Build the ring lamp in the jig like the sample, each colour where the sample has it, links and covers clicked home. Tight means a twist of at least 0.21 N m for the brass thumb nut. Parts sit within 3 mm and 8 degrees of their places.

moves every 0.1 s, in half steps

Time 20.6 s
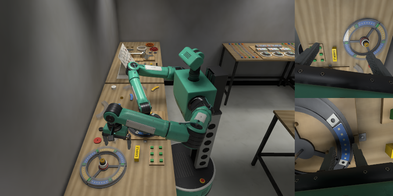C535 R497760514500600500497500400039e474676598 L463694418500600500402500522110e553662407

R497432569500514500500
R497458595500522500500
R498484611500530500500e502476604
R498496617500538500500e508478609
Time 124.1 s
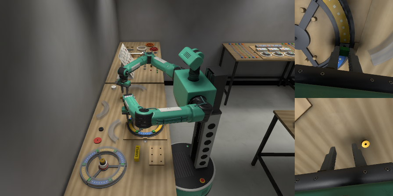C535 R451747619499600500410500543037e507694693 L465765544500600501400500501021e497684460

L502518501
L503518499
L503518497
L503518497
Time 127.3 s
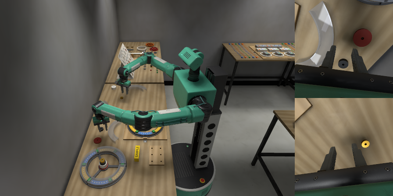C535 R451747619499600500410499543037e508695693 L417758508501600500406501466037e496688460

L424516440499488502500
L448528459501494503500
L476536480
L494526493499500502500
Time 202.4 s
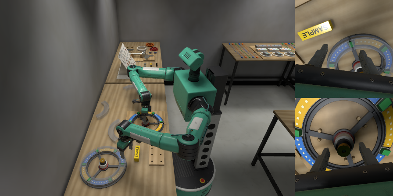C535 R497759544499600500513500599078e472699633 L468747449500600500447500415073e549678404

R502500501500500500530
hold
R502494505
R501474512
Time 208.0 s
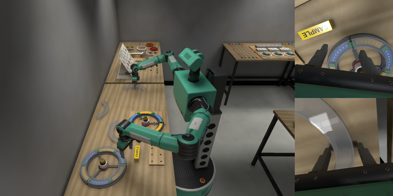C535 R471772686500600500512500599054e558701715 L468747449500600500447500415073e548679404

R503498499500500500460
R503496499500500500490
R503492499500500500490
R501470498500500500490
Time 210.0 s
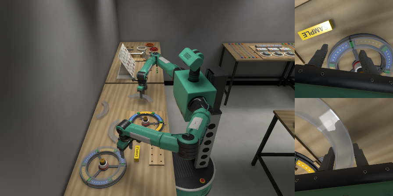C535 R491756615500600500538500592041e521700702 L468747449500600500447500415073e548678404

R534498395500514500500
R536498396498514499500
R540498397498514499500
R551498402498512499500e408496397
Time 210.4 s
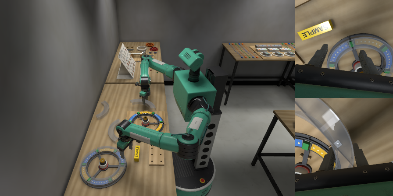C535 R497756593500600500547500588041e499700685 L468747449500600500447500415073e548678404

R560498406500510500500e412492393
R565500415500508500500e424496387
R565502424
R552512449
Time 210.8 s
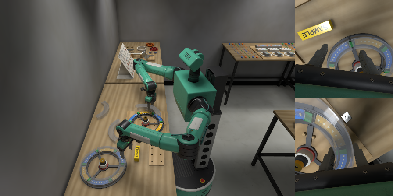C535 R510757574500600501552500585041e482699662 L468747449500600500447500415073e549678404

R531518470
R516516490
hold
hold
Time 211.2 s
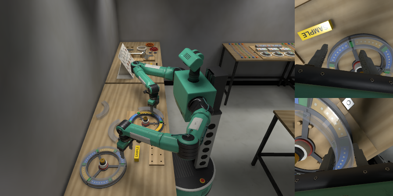C535 R514760570500600500552500585041e479701655 L468747449500600500447500415073e549678404

hold
hold
hold
R500498504
hold
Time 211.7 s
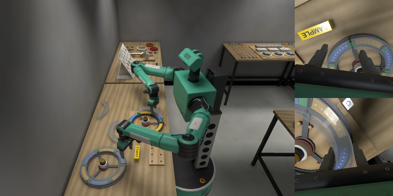C535 R513760570500600500552500585041e479701656 L468747449500600500447500415073e549678404

R500500504
R501500503
hold
hold
R504510500496504498500
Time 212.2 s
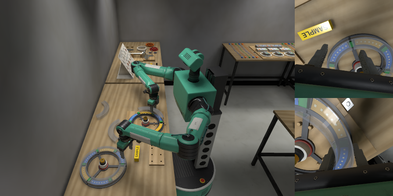C535 R513760570500600500552500585041e479701656 L468747449500600500447500415073e549678404

R507522499494506495500
R504528500494506495500
R502524501497502497500
R501516503
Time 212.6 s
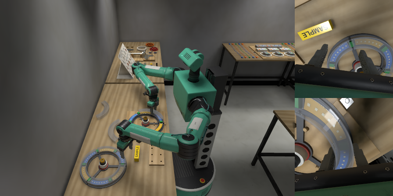C535 R514765570503600497555501584041e480706659 L468747449500600500447500415073e549678404

R501508503500498500500
R498502504500496500500
R497500503500494500500
R499504502502496505500
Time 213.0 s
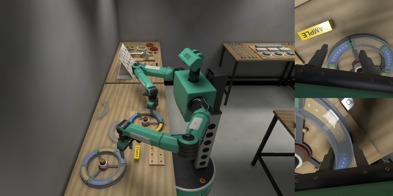C535 R513766570503600497552501585041e481706659 L468747449500600500447500415073e549678404

R502508501505500509500
hold
hold
R502498501499500502500
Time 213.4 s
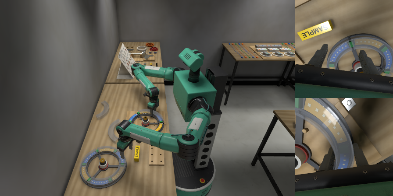C535 R513767570500600500553501585041e479707657 L468747449500600500447500415073e549678404

hold
hold
R502500501
R504504502
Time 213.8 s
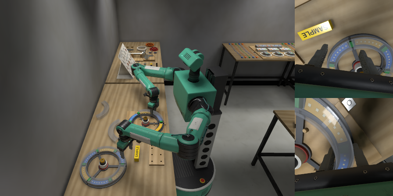C535 R513767570499600499553501585041e479707656 L468747449500600500447500415073e549678404

R504510502
R502514501
R501518503
R501524503e503512503
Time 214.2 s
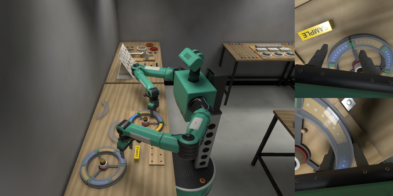C535 R513768570499600500553501585041e479708656 L468747449499600500447500415073e549678404

R502524501e502510501 Le496506500
hold
R502512501
R502500501
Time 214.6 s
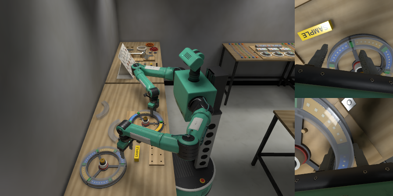C535 R513768570499600499553501585041e479707656 L468748449500600500447500415073e548679404

R502498501
hold
hold
R502496501
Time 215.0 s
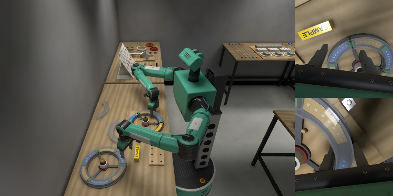C535 R513768570499600499553501585041e479707656 L468747449500600500447500415073e549679404

R502498501501500498540
R502498501501500498540
R502498501500500500540
R503498503500500500523
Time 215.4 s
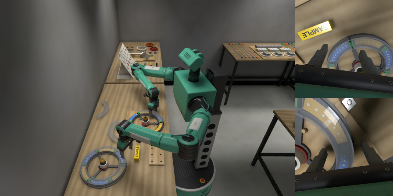C535 R513768570499600500553501585081e479707656 L468747449500600500447500415073e549679404

hold
hold
hold
hold
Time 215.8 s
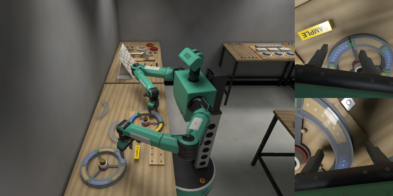C535 R513768570499600500553501585098e479707656 L468747449500600500447500415073e549679404

R502494501
R500470500
R495444498500498500500
R473428486499484502500
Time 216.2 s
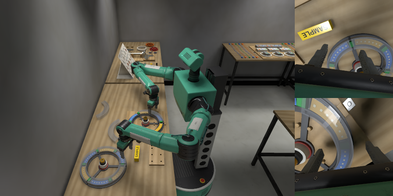C535 R512761570499600500551501586098e479703656 L468747449500600500447500415073e549679404

R451428473500468500500
R429450464500450500500e496468485
R418476459500436500500e494482480
R416492458500430500500
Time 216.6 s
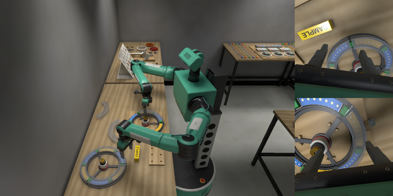C535 R497752562500600500515500599098e478696654 L468747449500600500447500415073e549679404

R418494459499428502500
R418494459499426502500
R418496459499426502500
R418494459500428500500
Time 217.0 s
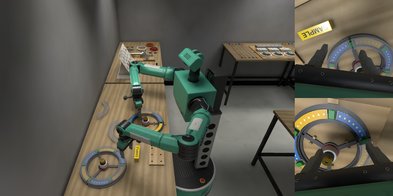C535 R480751554500600500464500593098e476697647 L468747449500600500447500415073e549679404

R418494459499428502500
R418494459499428502500
R418494459499428502500
R418494459499428502500e489496447
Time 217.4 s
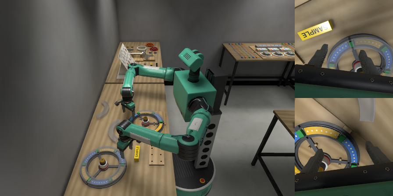C535 R462750545500600500423500564098e473697639 L468747449500600500447500415073e549679404

R418494459499428502500
R416494458499428502500
R414494457499428502500
R412494456499438502500
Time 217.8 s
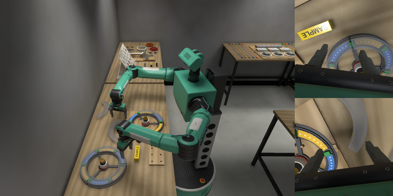C535 R444749536500600500402500518098e471697627 L468747449500600500447500415073e549679404

R414494457499452502500
R429494464499472502500
R451496473499488502500
R474496489499496502500
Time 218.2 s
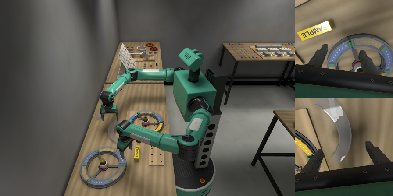C535 R430748529500600500400500500098e470697614 L468747449500600500447500415073e549679404

hold
R501498503
hold
R502502501500500500464
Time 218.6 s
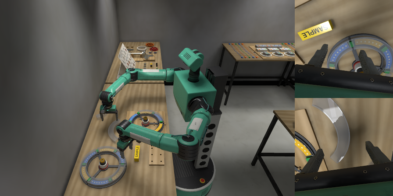C535 R430748529500600500400500500098e470697613 L468747449500600500447500415073e549679404

R502522496
R502548490
R502572486
R502584486499500502500
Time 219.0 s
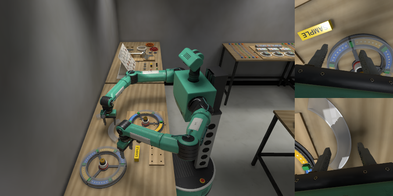C535 R430759526500600500400500500062e470701611 L468747449500600500447500415073e549679404

R502576490
R502558496
R503538499
R504526502
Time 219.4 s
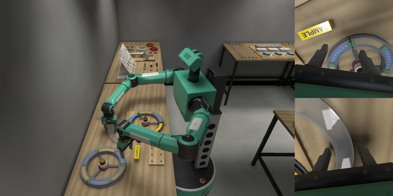C535 R430771525499600500400499500062e471708609 L468747449500600500447500415073e549679404

hold
R501502503
hold
hold
R501496503500500500460
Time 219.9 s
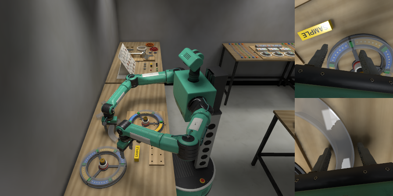C535 R430772525499600500400499500060e471709609 L468747449500600500447500415073e549679404

R501496503500500500460
R502498501500500500460
R504498502500500500490
R503484503500500500490
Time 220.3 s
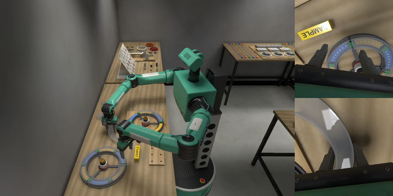C535 R430772525499600500400499500041e471709609 L468747449500600500447500415073e549679404

R503460503500500500490
R514436508
R533424519
R557434534498502499500
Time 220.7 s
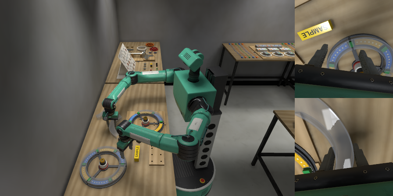C535 R434759527499600500400499500041e470703612 L468747449500600500447500415073e549679404

R578460546
R591486552501502498500
R594496553501502498500
R593500553501502498500
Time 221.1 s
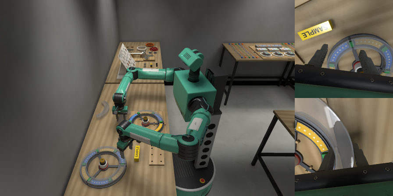C535 R452756537499600500400499502041e471701627 L468747449500600500447500415073e549679404

R592504550501502498500
R575510543
R550518529
R528518517
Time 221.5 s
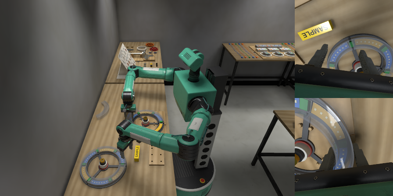C535 R465759544499600500400499502041e473702636 L468747449500600500447500415073e549679403

hold
R504502502
hold
hold
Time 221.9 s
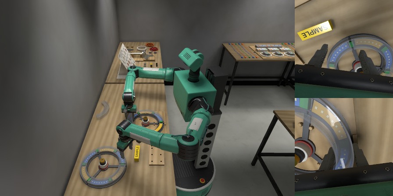C535 R466759544500600500400500502041e473703637 L468747449500600500447500415073e549679404

R502510505503502499500e499498493
R502524510506504501500
R501528507506504501500
R503522503504502500500
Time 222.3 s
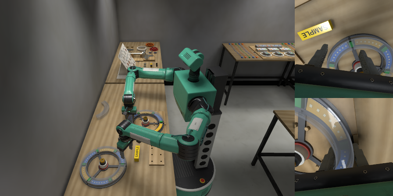C535 R466764545500600504400500504041e472703636 L468747449500600500447500415073e549679404

R502514501
R503508499502498501500
R502504496500496500500
R502500496497494501500
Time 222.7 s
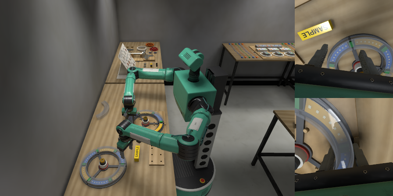C535 R466766544500600505400500503041e472704634 L468747449500600500447500415073e549679404

R500504500493496501500
R503506503491500500500
hold
R501500503496500500500
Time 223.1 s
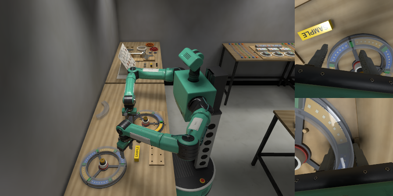C535 R466767544499600500400499502041e473706637 L468747449500600500447500415073e549679404

hold
hold
R503500503
R503502503
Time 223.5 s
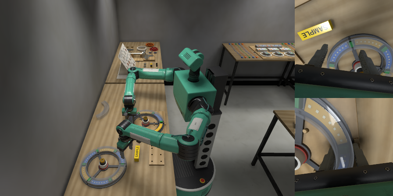C535 R466767544499600499400499502041e473706637 L468747449500600500447500415073e549679404

R501508503
R502514501
R502520501
R501526503
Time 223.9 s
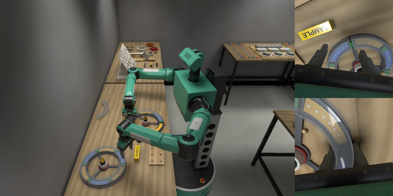C535 R466768544499600500400499502041e473707637 L468747449499600500447500415073e549679404

R501526503
R501524503
R501514503
R501502503
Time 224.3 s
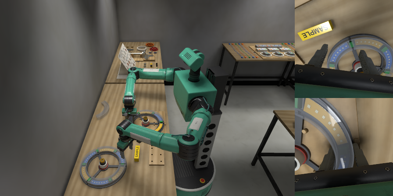C535 R466768544499600500400499502041e473707637 L468747449500600500447500415073e548679404

R501500503
hold
hold
hold
R501500503501500498540
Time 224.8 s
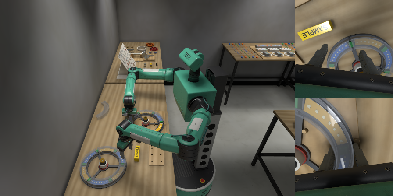C535 R466768544499600500400499502041e473707637 L468747449500600500447500415073e549679404

R501500503501500498540
R501500503500500500540
R501500503500500500540
R501498503500500500540
R504498502501500498534
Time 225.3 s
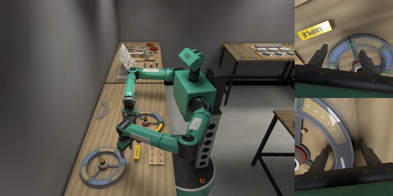C535 R466768544499600500400499502083e473707637 L468747449500600500447500415073e549679404

hold
hold
R501494503
R495472506
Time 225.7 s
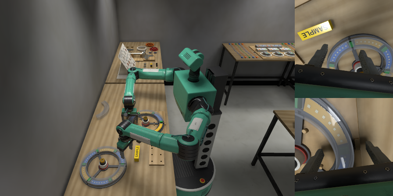C535 R466768544500600500400500502098e473707637 L468747449500600500447500415073e549679404

R486450516
R462446536497502501500
R437456557
R421470572500502500500
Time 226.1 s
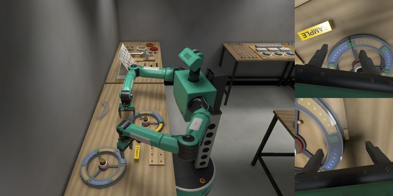C535 R459758551499600499400499503098e474702643 L468747449500600500447500415073e549679404

R418478575
R419482573500502500500
R419480573500504500500
R419480573
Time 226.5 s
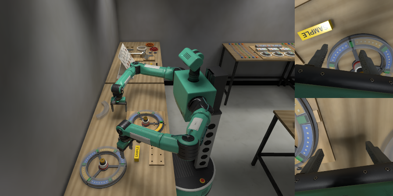C535 R441754566500600499400500504098e478700653 L468747449500600500447500415073e549679404

R417482572502502501500
R416482574501502503500
R419482573501504503500e506488511 Le495502502
R422480570e501486503
